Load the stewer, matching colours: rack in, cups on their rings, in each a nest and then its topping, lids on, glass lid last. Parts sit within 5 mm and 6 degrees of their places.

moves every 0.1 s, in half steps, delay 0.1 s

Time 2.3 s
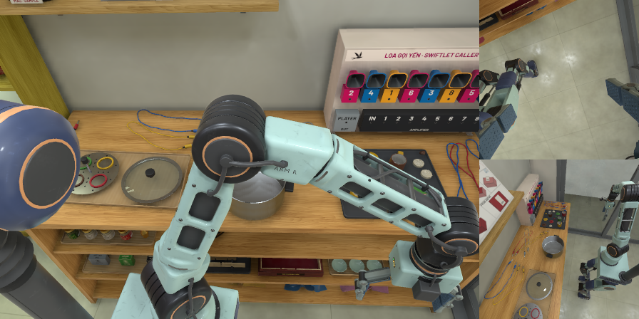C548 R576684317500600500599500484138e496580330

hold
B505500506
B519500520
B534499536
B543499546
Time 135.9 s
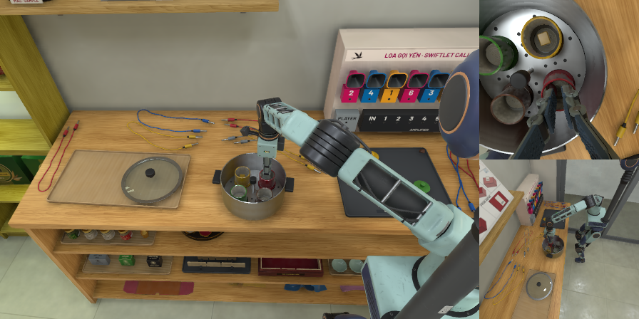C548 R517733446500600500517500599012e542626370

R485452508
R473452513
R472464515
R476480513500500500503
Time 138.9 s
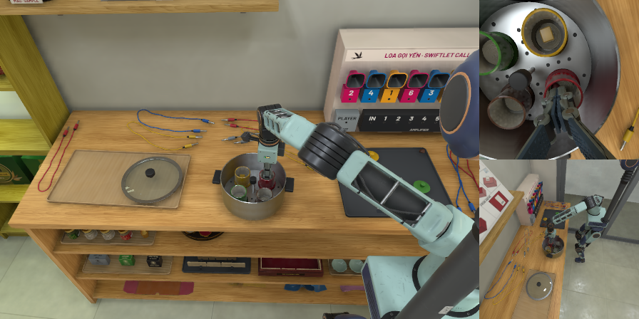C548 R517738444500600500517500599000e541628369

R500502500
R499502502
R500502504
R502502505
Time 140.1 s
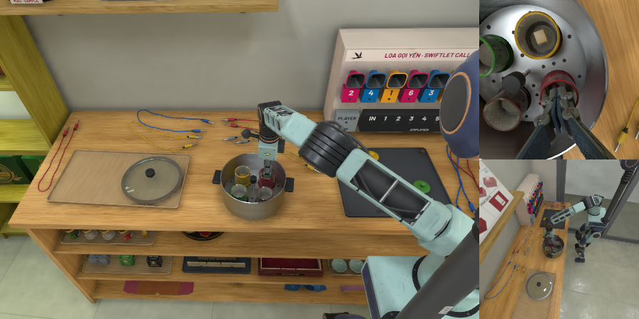C548 R518738447500600500517500599000e541629372

hold
R499490502
R499476502
R500462500
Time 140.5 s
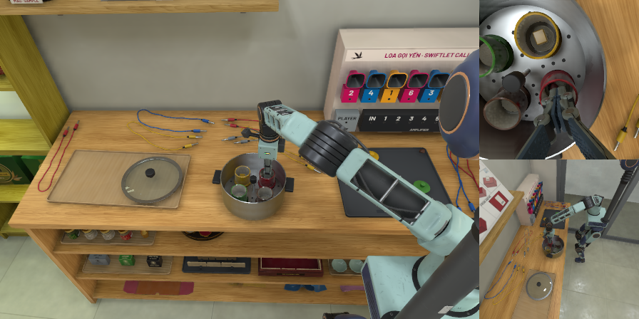C548 R518737447500600500517500599000e542629372

R498454499
R487448504
R474446507e500496496
R470460510
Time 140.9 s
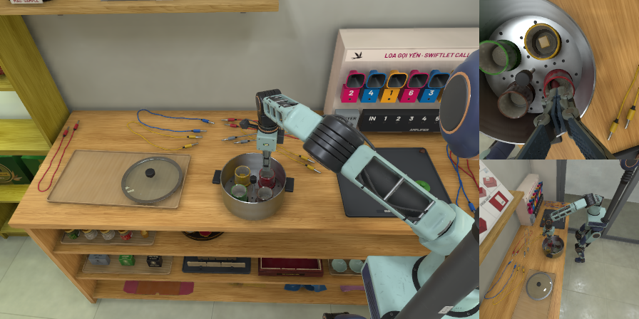C548 R516726448500600500517500599000e543624371

R471476508
R484492505
R495498502
hold
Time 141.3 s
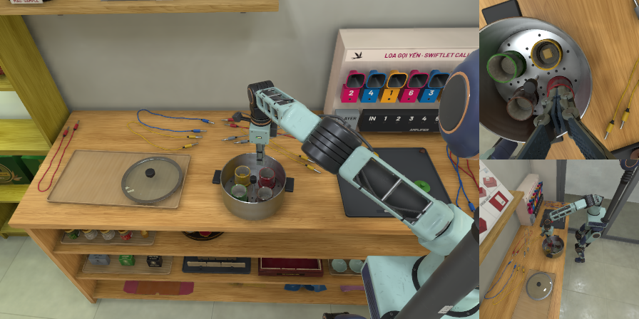C548 R511722449500600500517500599000e543626371

hold
R513508491
R529518483
R530530481
R522540487
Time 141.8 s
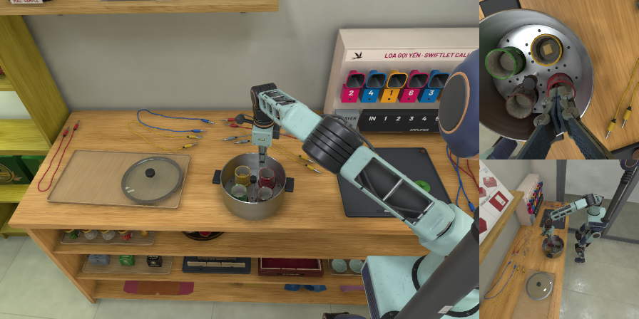C548 R514724447500600500517500599000e543624370

R513544493
R505542498
R500538500
R497536501e490522502
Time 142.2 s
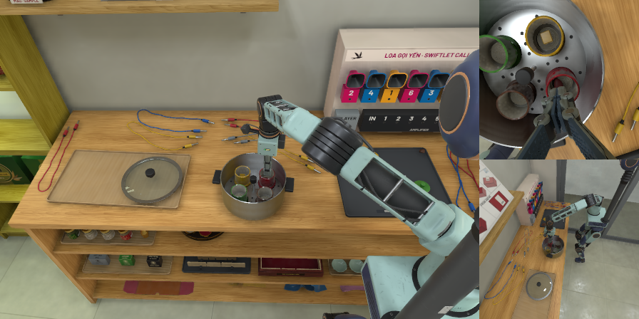C548 R517732446500600500517500599000e542625370

R499526502
R500516500
hold
R500504500
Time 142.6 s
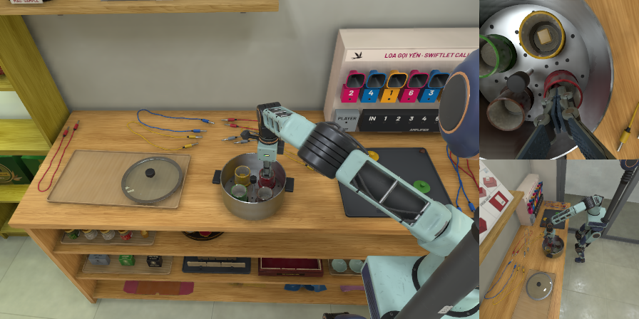C548 R517738446500600500517500599000e541629371

hold
R500502500
hold
R501502503
R500502504
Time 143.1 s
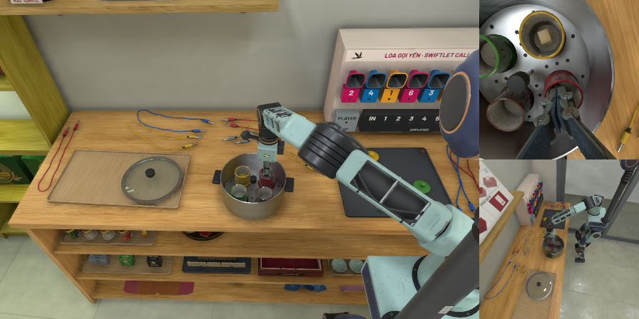C548 R517738446500600500517500599000e541629371

R501500507
R502500510
R502502510
R502504510
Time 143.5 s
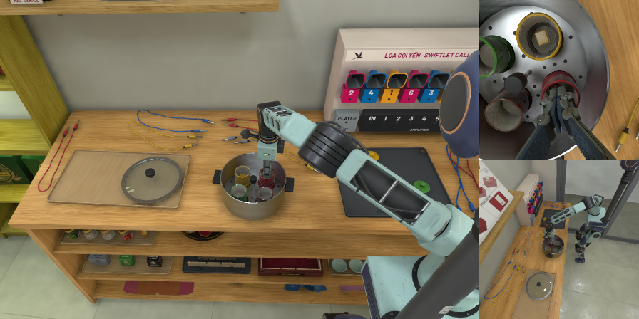C548 R517738447500600500516500599000e541629371

R502504510
R500504509
R500504504
hold
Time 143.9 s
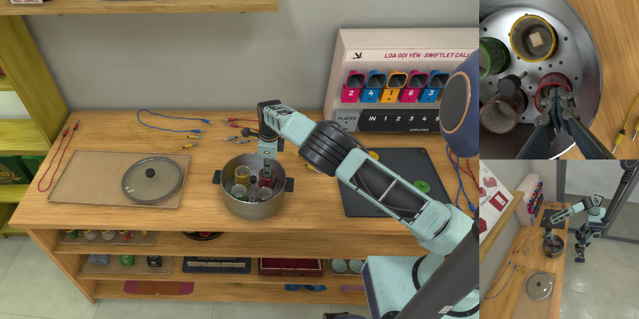C548 R517738449500600500517500599000e542630373

hold
hold
R500488500
R500474500
R500462500
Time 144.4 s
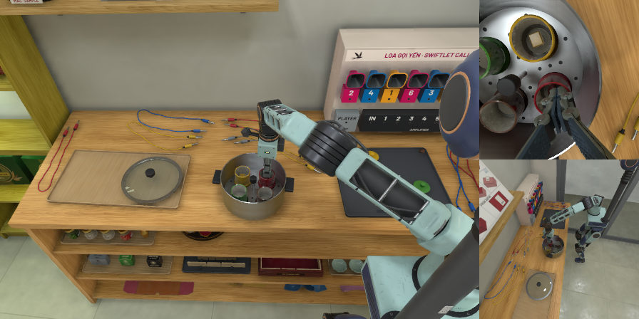C548 R518737449500600500517500599000e542630373

R498456499
R487450503e502488492
R474446507
R469458509
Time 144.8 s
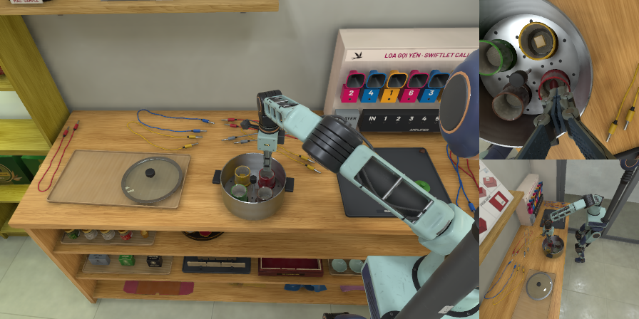C548 R517728449500600500517500599000e543626371

R470474510
R482490504
hold
hold
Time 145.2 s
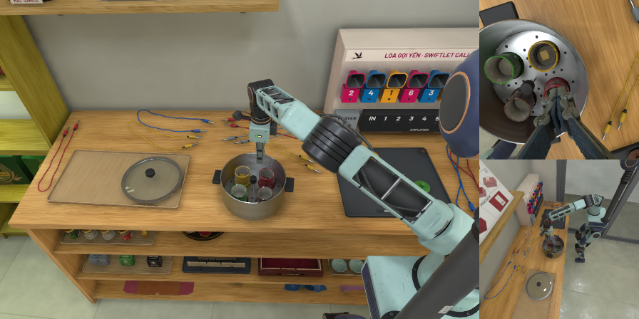C548 R511722451500600500517500599000e543627373

hold
R521498499502498501526
R545496496504496500500
R572490494507494499500
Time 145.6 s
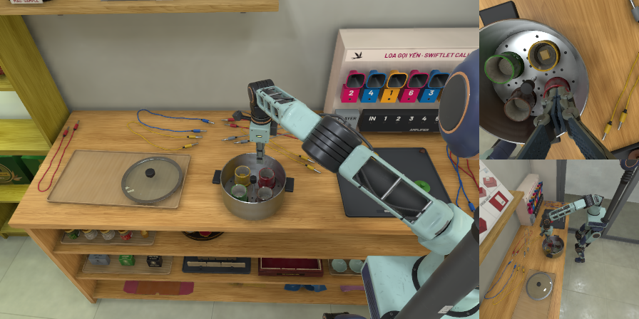C548 R512722451500600500516500599000e544625372

R594488491507494499500e520444470
R608490489507492499500e526442470
R611492488509492500500e534442477
R610496490507492499500e537448485
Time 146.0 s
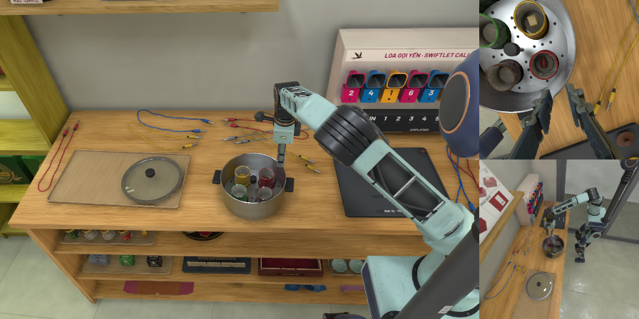C548 R531720449500600506511494599026e548613366

R612498491508492497500e540452491
R612504491508492497500e542456496
R612506487507492499500e547460501
R611510488507492499500e550462507
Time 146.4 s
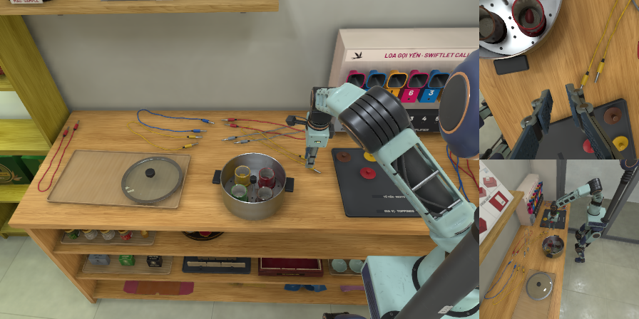C548 R555719447499599513505487599026e557602364

R611514488508492497500e554466513
R611518488508492497500e557470520
R610522490510492498500e564474525
R610524490509492500500e572476531
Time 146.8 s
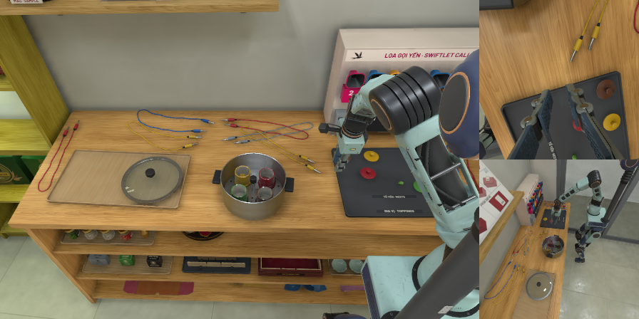C548 R579722445498598519498481598026e570594367

R608524489507492499500
R611524488508492497500
R611524488508492497500
R609524487507492499500e600492532
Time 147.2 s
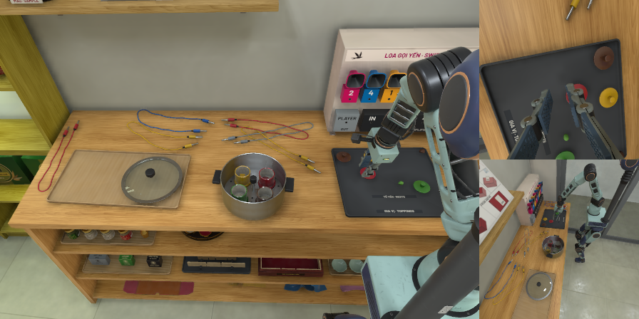C548 R603727443497597525492475596026e587590374

R606524488507492499500
R581520489505494498500e609496514
R553512493504494500500e606496502
R540508496e595498494
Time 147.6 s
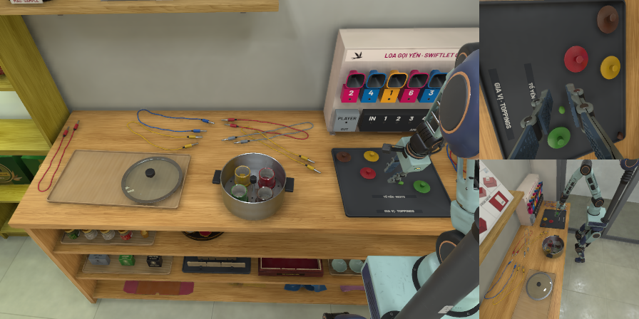C548 R624732441496595530487470594026e610588380

R538508496503498499500e582502492
R537508498503498499500e574506490
R538508496503496499500e571508488
R540508496504496500500e569510487
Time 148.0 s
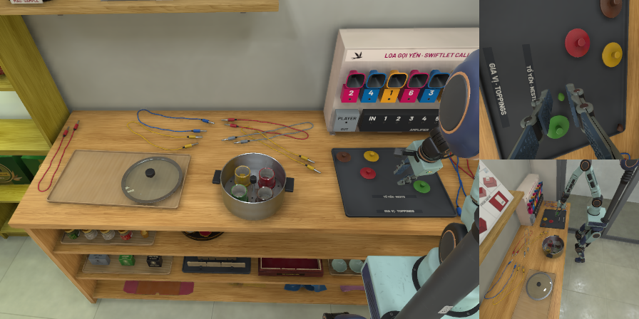C548 R632734440495595532485467593026e628589378

R531508496e552508490
Re524504496
hold
hold
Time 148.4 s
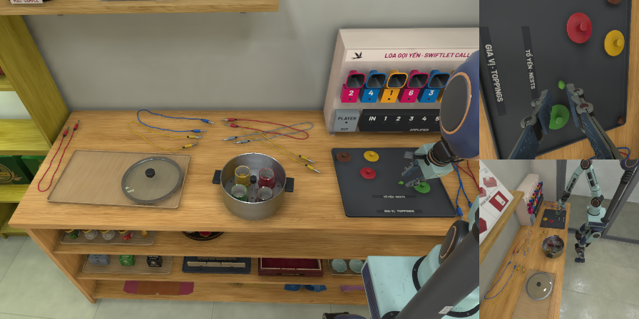C548 R638735440494594534484465592026e639590377

R499502502
R500518513
R499534524
R500544527
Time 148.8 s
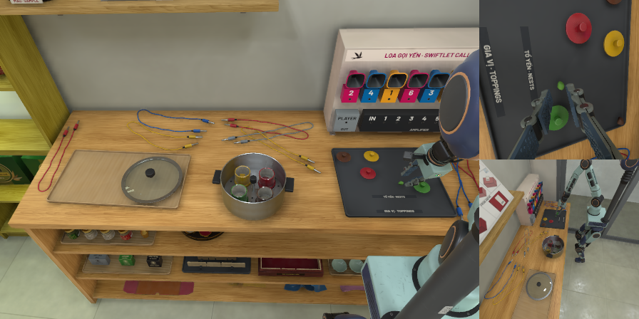C548 R638736441494594534483465592026e640591378

R500542522
R501532512500500500500
R500522504
R500510500e506508505
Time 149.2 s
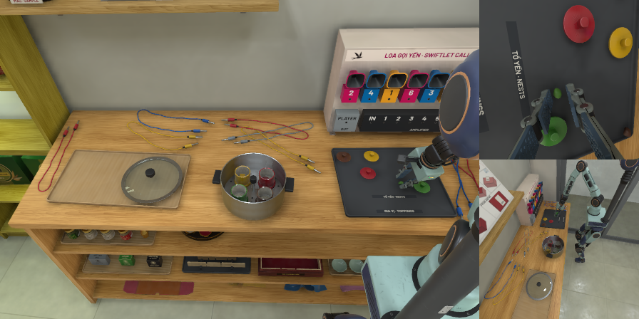C548 R638745445494594534484466593026e646599385

hold
hold
hold
hold
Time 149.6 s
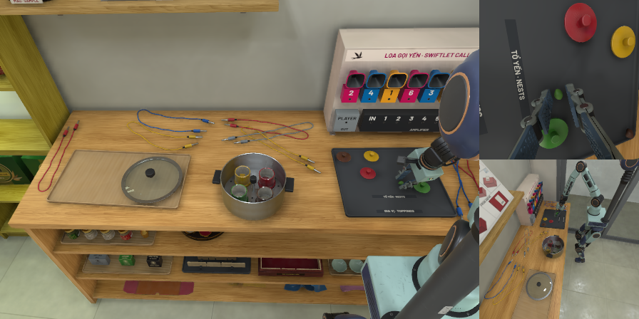C548 R638746445494594534484466592026e647600386

R498506499
hold
hold
hold
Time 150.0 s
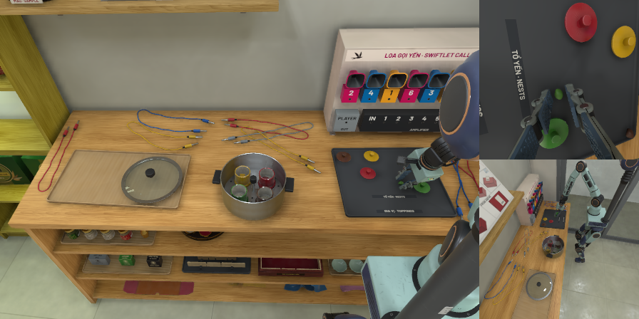C548 R638746445494594534484466592026e647600386

R497506501500500500487
hold
hold
hold
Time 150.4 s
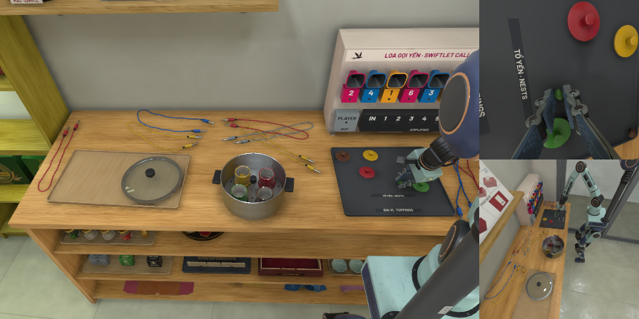C548 R637746445494594534484466593015e647600386

R500502500500500500497
hold
hold
R500480500
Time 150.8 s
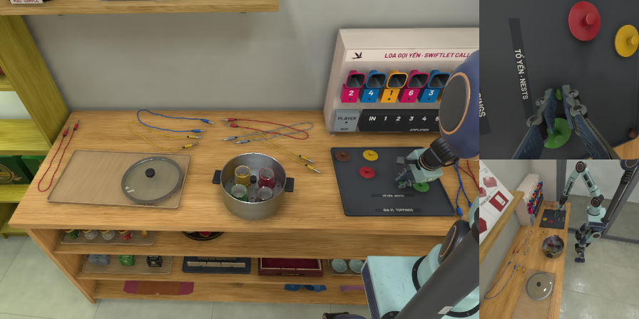C548 R638747445494594534484466593013e647600386

R500460500
R500452500
R500458500e470470476
R499474502e486482484
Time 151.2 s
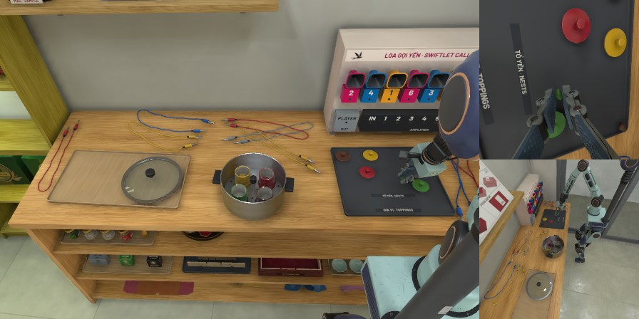C548 R638739445494594534484466592013e641595383

R500492500e496494496
hold
hold
R480496499
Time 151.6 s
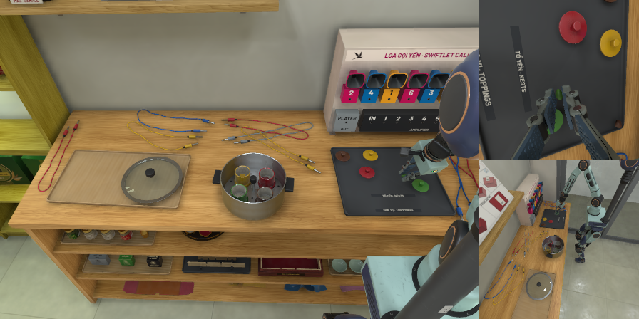C548 R638737445494594534484466593013e639593381

R457490496498502499500
R430484492496506500500
R411482489493506501500
R400480490494506499500
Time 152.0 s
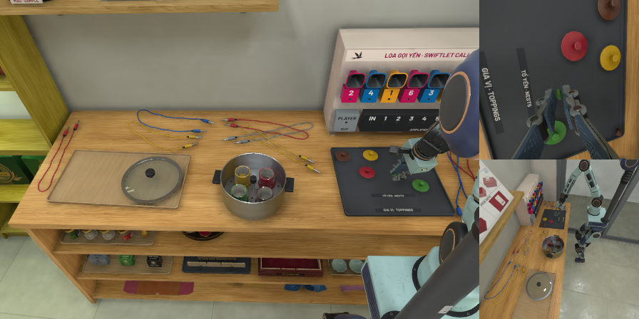C548 R627734444495595532486468594013e630590381

R395478490494506499500
R392478488493508501500
R392478488493508501500
R392480488491506500500
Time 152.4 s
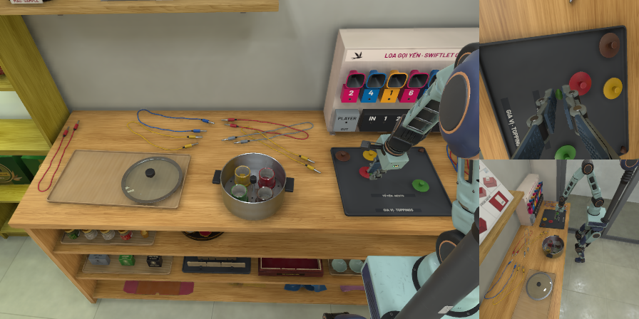C548 R605730441497596527491473596013e606587378

R389478489491506500500
R389478489493506501500
R390480488493506501500
R393480487493506501500
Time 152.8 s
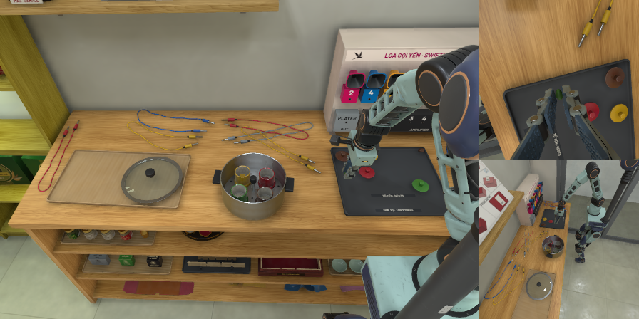C548 R581725438498598521496479598013e587587370

R392478488493508501500
R392478488493508501500
R394480488493506501500
R392482488493506501500e450520479
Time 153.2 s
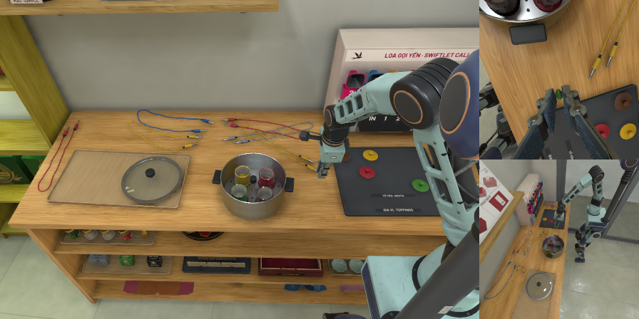C548 R558720435499599516501484599013e575589363

R392486488493506501500e448526483
R390488488493506501500e452528489
R392490488493508501500e455530496
R392496488493508501500e453536499
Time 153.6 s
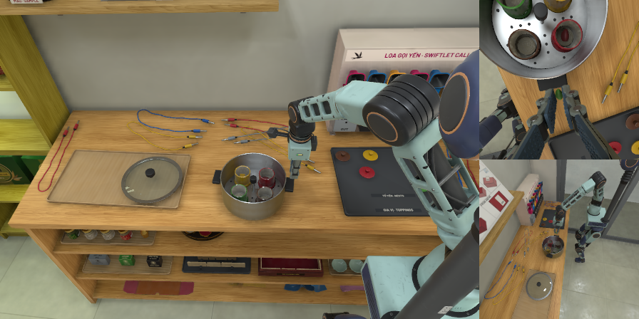C548 R535717432501599511506489599013e564595360

R392500488493506501500e453540504
R390502488492506503500e454546506
R393506487494506504500
R396510488495506502500
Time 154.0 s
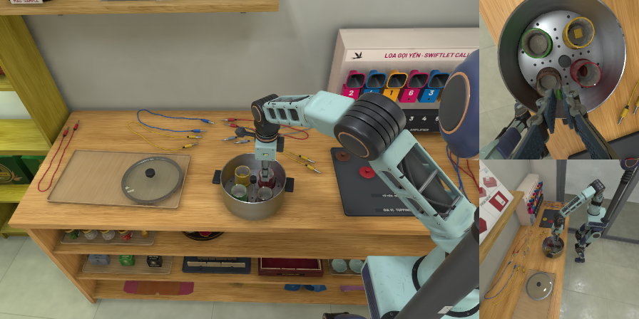C548 R511717429501600505512495599013e554604360

R407510489495506502500
R428510493495504502500
R453506496
R477504497499502502500
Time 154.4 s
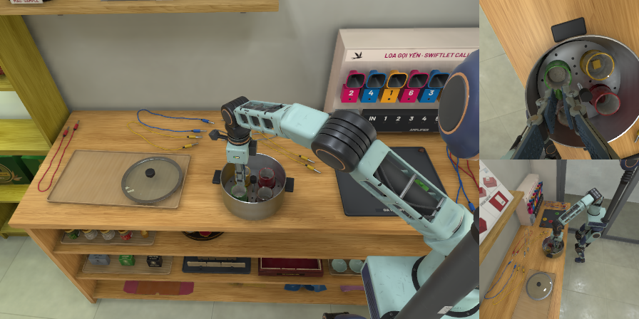C548 R494719427501600501515499599013e545615363

hold
R500500500
hold
R500502500
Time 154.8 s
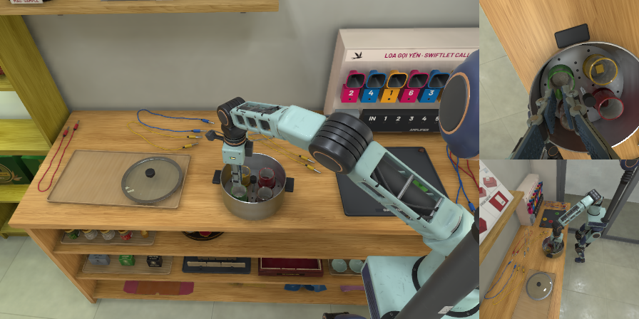C548 R492720427501600501516499599013e544617364

R501518503
R501538507
R503554508e487528509
R503558508e485530508
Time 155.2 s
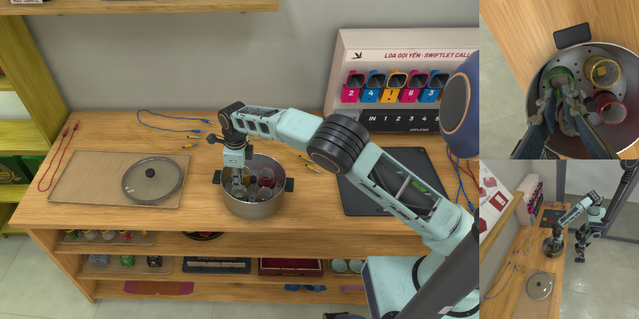C548 R492725428500600500516500599013e544619365

R501546503
R499530502
R502522501
R502520501
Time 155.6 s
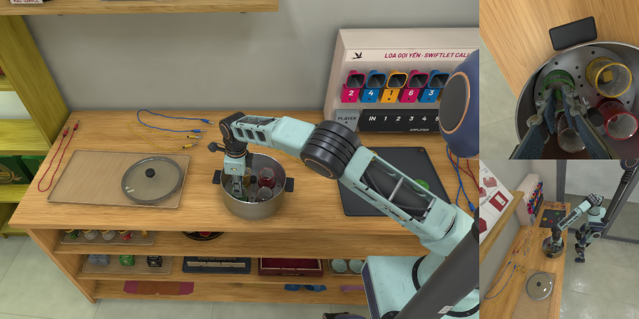C548 R492734428500600500516500599013e541624366

R500518500
R498516499
R500510500
R500504500
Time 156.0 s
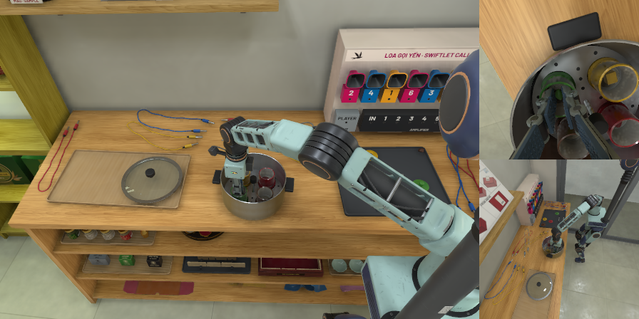C548 R492738428500600500516499599013e541626367

hold
hold
R500500500500498500503
hold
R500500500500500500500
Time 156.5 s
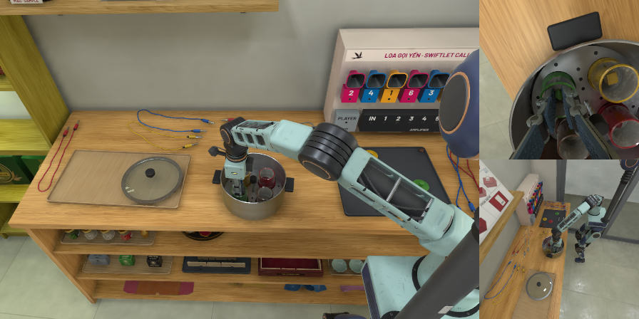C548 R492738428500600500516499599014e541626367

hold
hold
hold
hold
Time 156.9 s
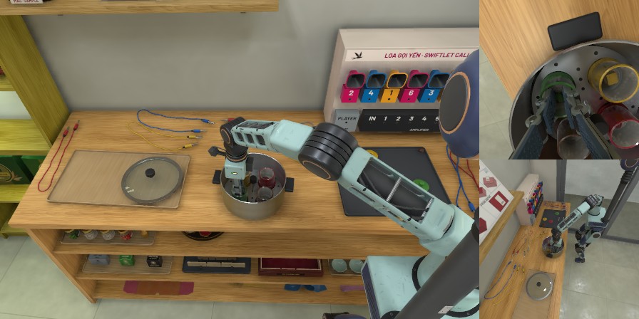C548 R492738428500600500516499599015e541626367

hold
hold
R500486500500500500495
R500472500
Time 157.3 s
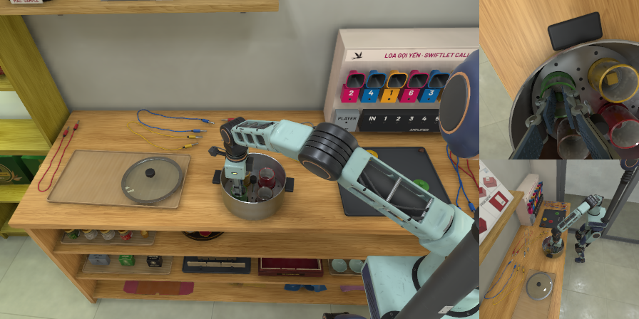C548 R492738428500600500516499599015e541626367

R500460500500500500495
R497456501
R487448507
R477444511
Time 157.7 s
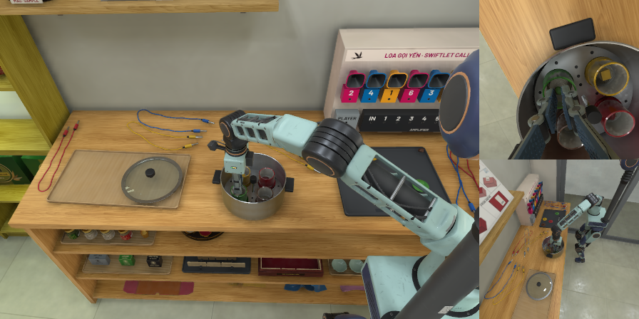C548 R492731428500600501516499599011e542623366

R472456515
R473476513
R482492509
hold
